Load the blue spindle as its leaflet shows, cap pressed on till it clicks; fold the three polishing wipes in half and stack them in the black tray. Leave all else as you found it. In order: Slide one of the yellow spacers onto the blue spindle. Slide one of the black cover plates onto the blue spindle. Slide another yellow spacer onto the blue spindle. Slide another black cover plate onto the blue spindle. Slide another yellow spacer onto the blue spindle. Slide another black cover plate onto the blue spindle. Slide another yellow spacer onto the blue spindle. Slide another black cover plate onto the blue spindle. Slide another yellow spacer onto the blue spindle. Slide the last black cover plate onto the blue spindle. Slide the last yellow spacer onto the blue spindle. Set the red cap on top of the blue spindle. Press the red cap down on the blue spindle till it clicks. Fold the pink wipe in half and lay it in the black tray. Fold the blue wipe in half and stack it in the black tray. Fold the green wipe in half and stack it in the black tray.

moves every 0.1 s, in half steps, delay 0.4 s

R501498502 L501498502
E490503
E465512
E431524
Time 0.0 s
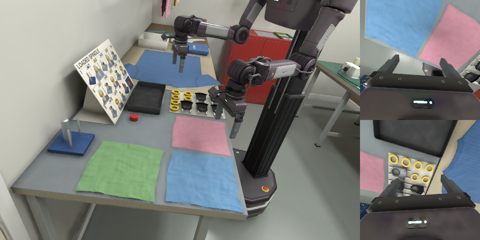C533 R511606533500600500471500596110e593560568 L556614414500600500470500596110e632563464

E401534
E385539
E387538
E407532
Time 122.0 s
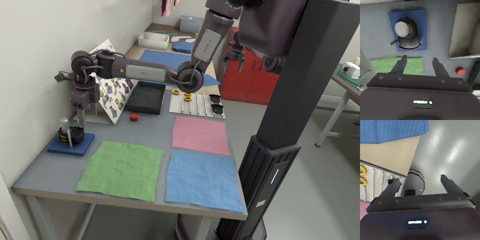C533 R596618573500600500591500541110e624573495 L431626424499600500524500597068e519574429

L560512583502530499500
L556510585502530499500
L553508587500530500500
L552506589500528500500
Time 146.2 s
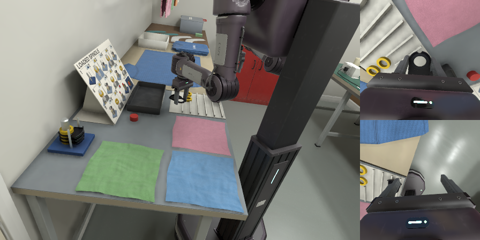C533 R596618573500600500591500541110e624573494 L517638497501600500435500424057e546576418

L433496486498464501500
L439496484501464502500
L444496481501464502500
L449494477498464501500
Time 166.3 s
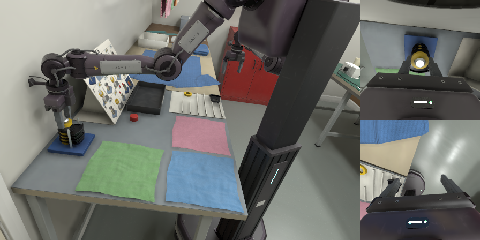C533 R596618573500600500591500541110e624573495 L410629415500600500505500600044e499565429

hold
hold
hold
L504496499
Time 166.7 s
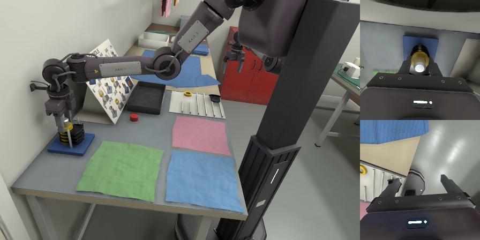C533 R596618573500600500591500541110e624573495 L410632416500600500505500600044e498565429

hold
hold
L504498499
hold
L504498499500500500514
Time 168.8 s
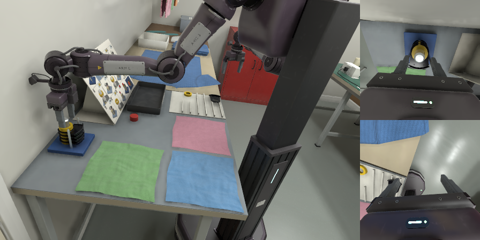C533 R596618573500600500591500541110e624573495 L413625416500600500510500600058e503567428

L529510526500538500500
L526510526500536500500
L526510526500536500500
L528510525500536500500
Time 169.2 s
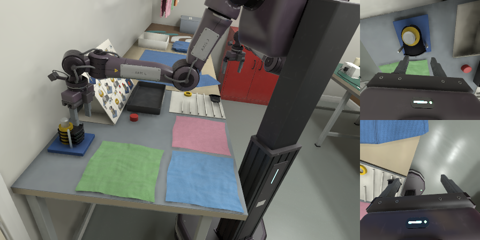C533 R596618573500600500591500541110e624573495 L426624419500600500534500594058e516573428

L526508526500536500500
L527508527500536500500
L527508527502536499500
L527508527502536499500
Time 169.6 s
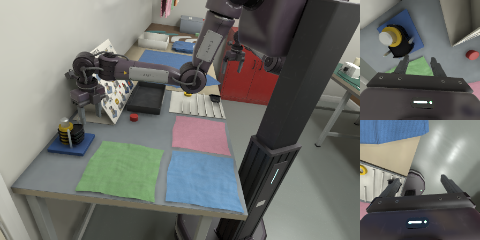C533 R596618573500600500591500541110e624573495 L432627425500600500560500580058e522575430

L525508528500536500500
L525508528500536500500
L525506528501536502512
L525504531501536502500
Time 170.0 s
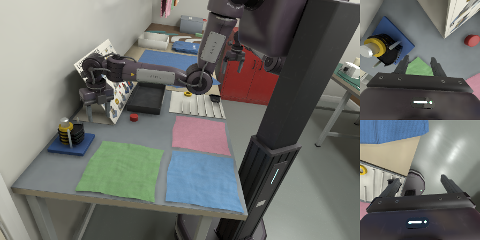C533 R596618573500600500591500541110e624573495 L437629431500600500580500560058e528576431

L525504531500536500500
L525506531500536500500
L525506531500536500500
L523504532500536500500
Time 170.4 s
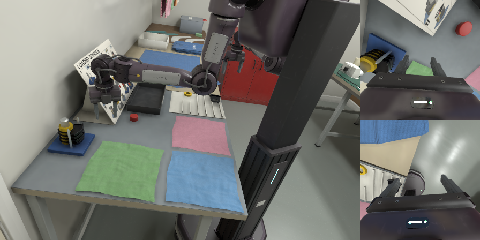C533 R596618573500600500591500541110e624573495 L442631438500600500593500535058e533577432

L525502534500538500500
L525502534502538499500
L525502534502536499500
L523502535501536502500
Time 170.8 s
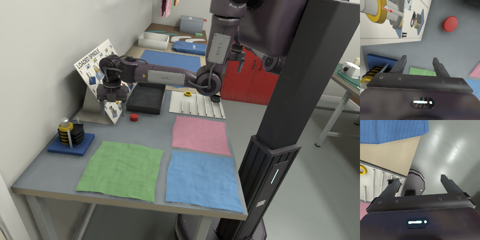C533 R596618573500600500591500541110e624573495 L447633445500600500600500508070e537577432

L523502535501536502500
L523502535500536500500
L523502535500536500500
L523500535500536500500
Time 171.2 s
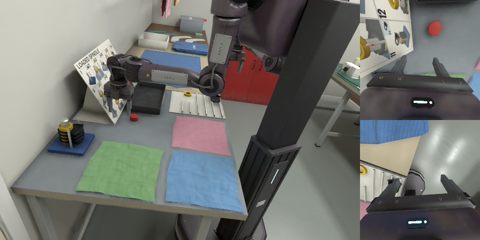C533 R596618573500600500591500541110e624573495 L452634453500600500598500479070e540577433

L523500538500536500500
L523500538500536500500
L524500537500536500500
L524500537502536499500
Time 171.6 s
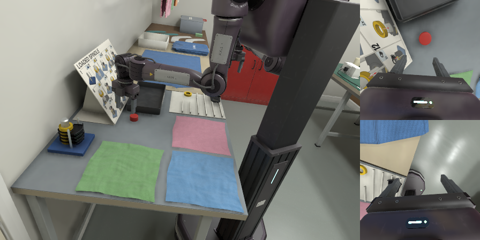C533 R596618573500600500591500541110e624573494 L457635461500600500588500453070e542577432

L524500537502536499500
L527500537500536500500
L529500536501536502500
L529500536501536502500
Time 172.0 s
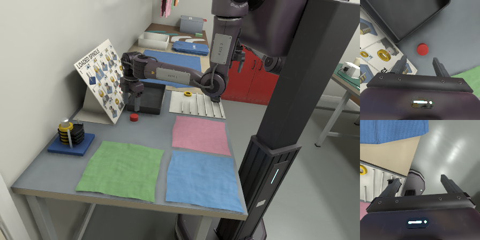C533 R596618573500600500591500541110e624573494 L462635470500600499571500430070e542577432

L530500535500536500500
L533500535500536500500
L536500536502536499500
L539500536502536499500e503500498
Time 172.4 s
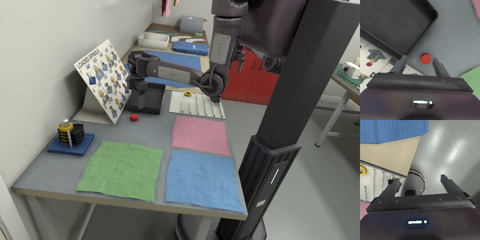C533 R596618573500600500591500541110e624573494 L467636478500600500549500413070e542577431

L541500537500536500500
L543500533500536500500
L545500532500536500500
L549500534500538500500
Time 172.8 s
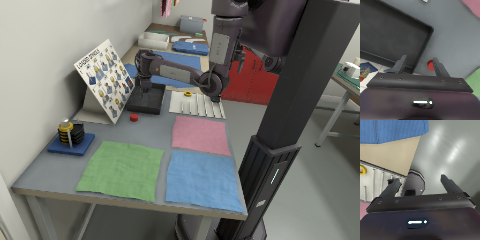C533 R596618573500600500591500541110e624573494 L474636486500600500523500403070e542577431

L553500533500536500500
L557502531500536500500
L559500531502536499500
L567500531502536499500
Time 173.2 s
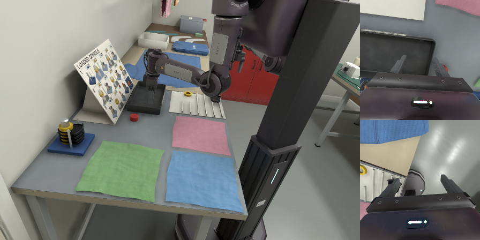C533 R596618573500600500591500541110e624573494 L483636494500600500494500400070e542577430

L574500531500536500500
L575502529500536500500
L577502528502536499500
L577500528502536499500
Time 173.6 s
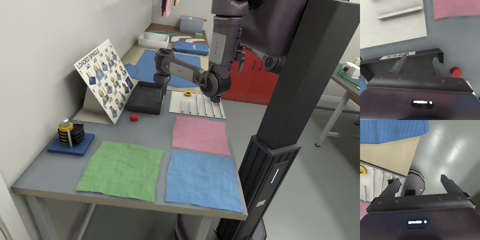C533 R596618573500600500591500541110e624573494 L496637502500600500466500406070e542577429

L578500530500536500500
L578500530500536500500
L577500528500536500500
L579502527500536500500
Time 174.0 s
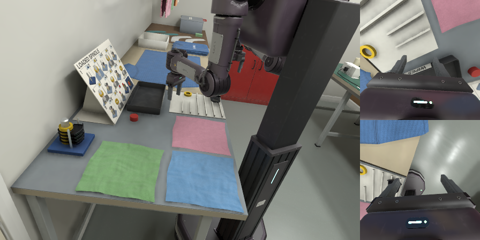C533 R596618573500600500591500541110e624573494 L512637509500600500441500419070e541577428

L578500530502536499500
L577502528500538497500
L577500528500538500500
L578500530500536500500
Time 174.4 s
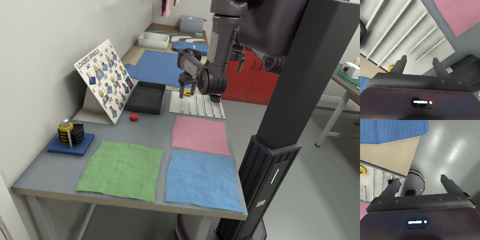C533 R596618573500600500591500541110e624573494 L530638516499600500421499439070e539577431

L578500530500536500500
L577500528502536499500
L576502527502534499500e508492546
L568508522499532498500e508490546
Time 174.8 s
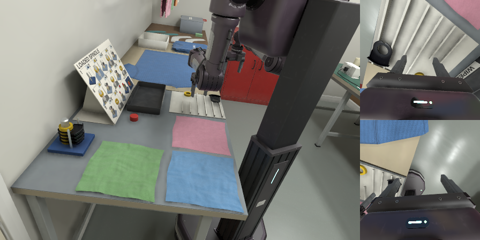C533 R596618573500600500591500541110e624573494 L547638522499600500407500464070e538577439

L556518519500526500500e501486546
L534530513502516499500
L514540505
L502540499
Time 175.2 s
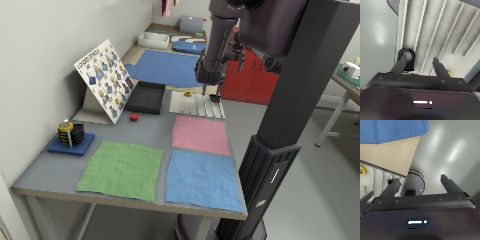C533 R596618573500600500591500541110e624573494 L564639529499600500400499491070e538575449

L499532498
L500516497
L499504496
hold
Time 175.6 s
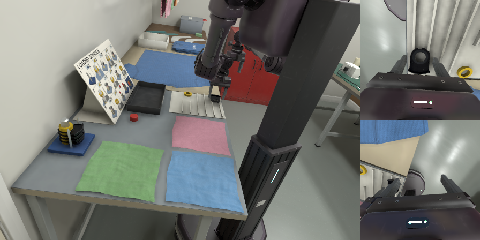C533 R596618573500600500591500541110e624573494 L573646533500600500400500504070e537573457

L499498498
L499498498500502500460
L499498498500502500460
L499498498500500500460
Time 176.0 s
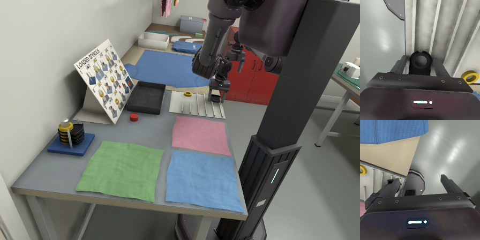C533 R596618573500600500591500541110e624573494 L573650532500600500400500504070e535572458

L499498498500500500460
L500498497500500500490
L500498497500500500490
L500498497500500500490
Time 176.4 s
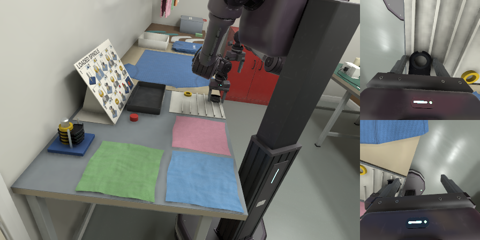C533 R596618573500600500591500541110e624573494 L572650532500600500400500505065e535572458

hold
L499500498
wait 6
L498500497
hold
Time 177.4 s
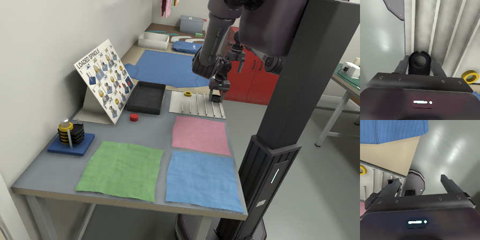C533 R596618573500600500591500541110e624573494 L572650533500600500400500505057e536572458

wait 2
L499484496
L498468497
L491454494502494499500
L477452489500488500500
L453466480500478500500
L436484472500470500500
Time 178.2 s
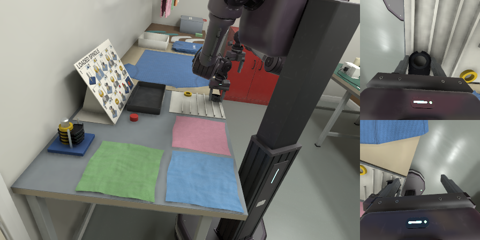C533 R596618573500600500591500541110e624573494 L572648532500600500400500505057e536572457

L425494468500466500500
L422496467498464501500
L422496467498464501500
L422496467501464502500
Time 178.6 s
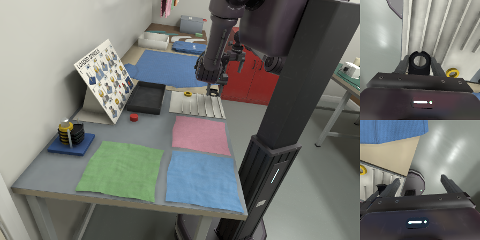C533 R597618573500600500591500541110e624573494 L565640529501600500400501492057e538575451

L423496469501464502500
L423496469500464500500
L423496469500464500500
L423496469500464500500
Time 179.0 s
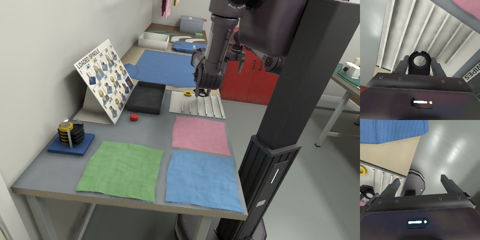C533 R596618573500600500591500541110e624573494 L547639523500600500406500465057e538577440

L422496467500464500500
L425496468498462501500
L425494468498462501500
L425496468500464500500
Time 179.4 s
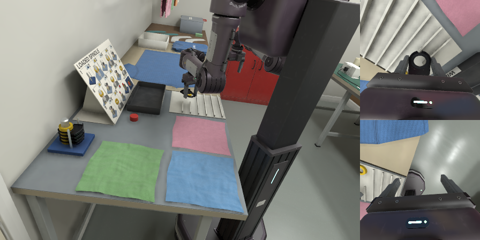C533 R596618573500600500591500541110e624573494 L530638516500600500420500440057e538577433

L423496469501464502500
L425494471501464502500e502500499
L428494468500464500500
L434496466500464500500
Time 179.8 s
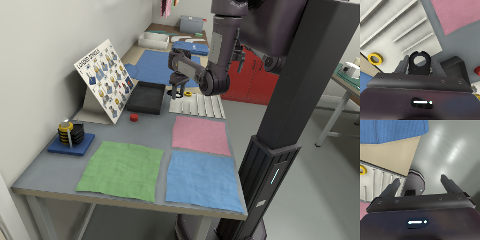C533 R596618573500600500591500541110e624573494 L513638509501600500440500420057e541577430

L439496467500464503500
L444496467498464501500
L447496464500464500500
L451496464500464500500
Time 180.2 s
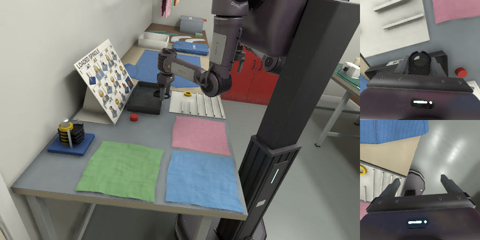C533 R596618573500600500591500541110e624573494 L496637502501600500465501406057e543577430

L457494464498464501500
L461496464498464501500
L461496464501464502500
L463496463501464502500
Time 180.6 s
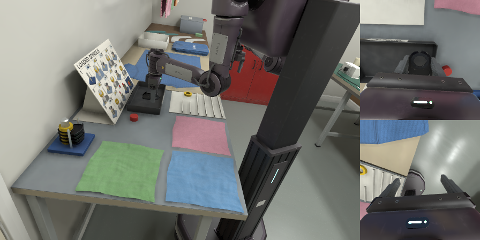C533 R596618573500600500591500541110e624573494 L484636495501600500493500400057e542577431

L467496462500464500500
L470496462500464500500
L470496462500464500500
L472496461498464501500
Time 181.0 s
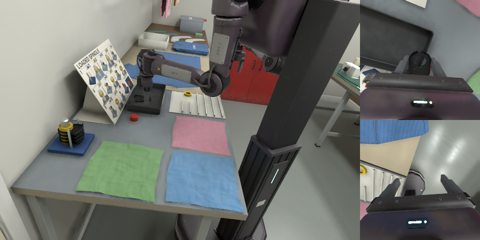C533 R596618573500600500591500541110e624573494 L474636487500600500521500402057e542577431

L476496460498464501500
L478496459500464500500
L478496459500464500500
L479496461500464500500
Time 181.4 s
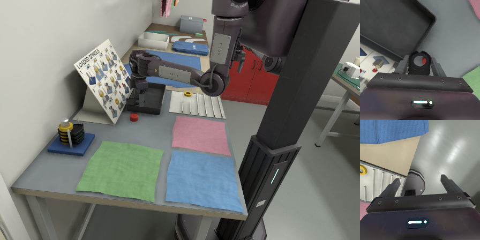C533 R596618573500600500591500541110e624573494 L467635479501600500547500412057e542577432

L479496461500464500500
L482496461498464501500
L482496461498464501500
L481496460500464500500
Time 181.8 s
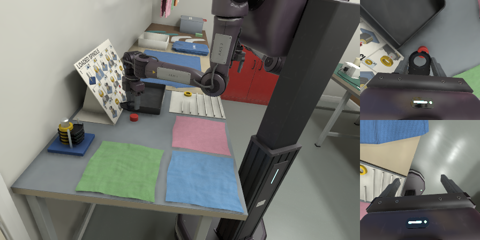C533 R596618573500600500591500541110e624573494 L462635470500600500570500429057e542577432

L480496462500464500500
L480494462498464501500
L480494462498464501500
L480494462501464502500
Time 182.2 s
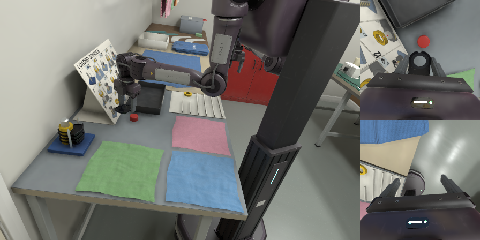C533 R596618573500600500591500541110e624573494 L457634461500600500587500451057e542577432

L481494464501464502500
L481494464500464500500
L481492464500464500500
L480492465500464500500
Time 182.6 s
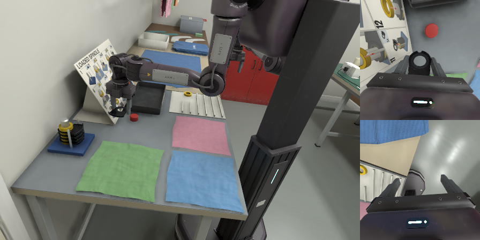C533 R596618573500600500591500541110e624573494 L452634453500600500597500477057e540577432

L480492465500464500500
L480492465500464500500
L480490465498464501500
L481490467498464501500
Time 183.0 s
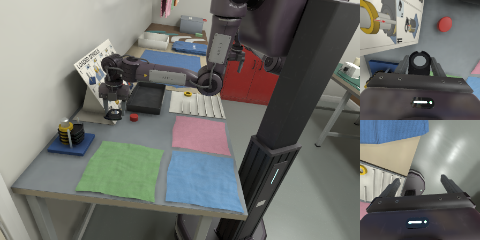C533 R596618573500600500591500541110e624573494 L448632445500600500600500505057e538577433

L481490467500464500500
L479488468500464500500
L478488469500464500500
L478490469500464500500
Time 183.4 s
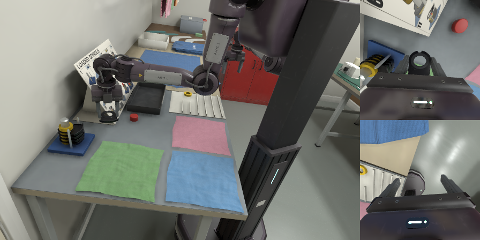C533 R596618573500600500591500541110e624573495 L442631438500600500594500533057e533577433

L479488471500464500500
L481486470500464500500
L479486471500464500500
L479486471498464501500
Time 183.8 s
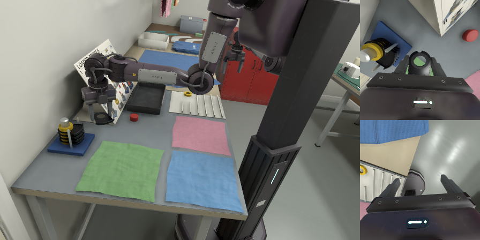C533 R596618573500600500591500541110e624573495 L437629431500600500581500558057e529576432

L479486471498464501500
L477488472500464500500
L474488474500464500500
L470488475500464500500
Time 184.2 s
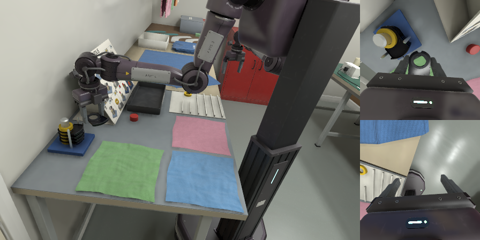C533 R596618573500600500591500541110e624573495 L432627424500600500562500579057e523575430

L462488478500464500500
L456490483501466502500
L450492489500470503500
L451492494498476501500
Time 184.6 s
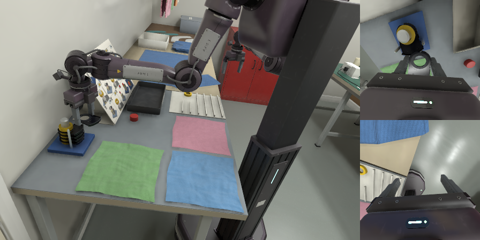C533 R596618573500600500591500541110e624573495 L426624419501600500537500593057e517574428

L462494498500482500500
L474496499500488500500
L489496498
L499496498501498502500
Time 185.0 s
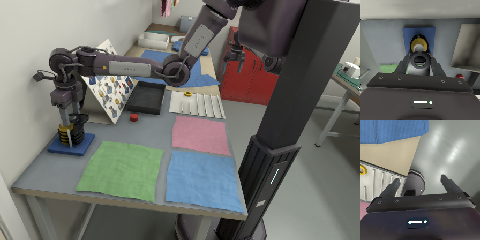C533 R596618573500600500591500541110e624573495 L415623415500600500513500599057e506569428

hold
hold
hold
hold
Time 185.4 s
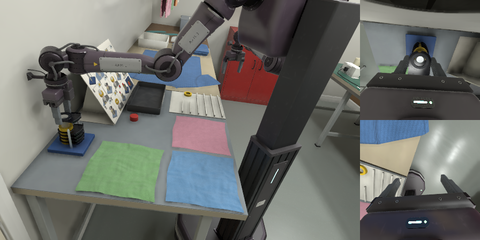C533 R596618573500600500591500541110e624573495 L410622415500600500506500600057e499565427

L504496499
L506496501
hold
hold
hold
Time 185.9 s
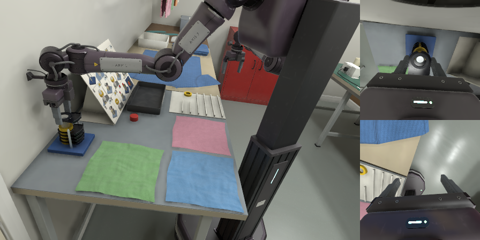C533 R596618573500600500591500541110e624573495 L410622415500600500505500600057e499565428

L502506499
L503514500
L503516500
L504516499
L503516498
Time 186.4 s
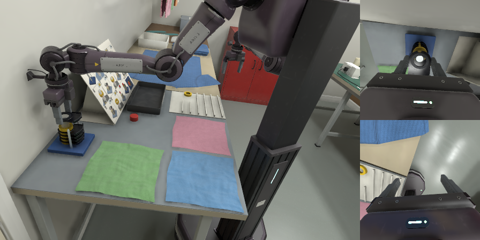C533 R596618573500600500591500541110e624573495 L410622416500600500505500600057e499566428

L504518499
L503520500
L503520500
L504512499
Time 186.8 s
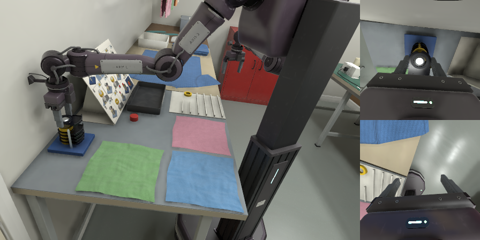C533 R596618573500600500591500541110e624573495 L410626416500600500505500600057e499565428

hold
hold
hold
L504498499500500500511
